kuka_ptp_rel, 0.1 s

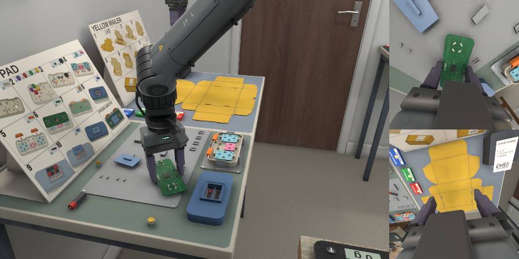R joints -9 -7 13 111 -25 -102 10, 370 -268 257, 0 0 -100, 0 -100 0, 94. L joints -8 38 -34 76 -38 -39 14, 232 331 18, -4 -3 -100, -83 -56 5, 58. Torso joints 744. Base. Camera 9 964 470, 21 -87 -45, -97 -24 0

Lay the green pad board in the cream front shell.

L: PTP_REL {A1 -1.44, A2 0.18, A3 1.47, A4 2.29, A5 -0.70, A6 -1.20, A7 3.15}
L: GRIP(53.9)
